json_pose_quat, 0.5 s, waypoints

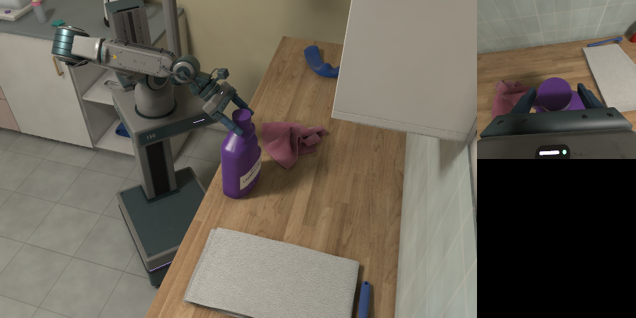R 567 122 264, 58 52 -63, 67 -74 0, 83. Camera 1472 -362 1092, -64 33 -69, 46 89 -1
{"arm": {"position": [0.567, 0.122, 0.264], "rotation": [0.154, -0.843, -0.323, -0.402], "gripper": 0.083}}

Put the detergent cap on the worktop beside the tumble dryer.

{"arm": {"position": [0.569, 0.116, 0.264], "rotation": [-0.006, -0.903, 0.007, -0.430]}}
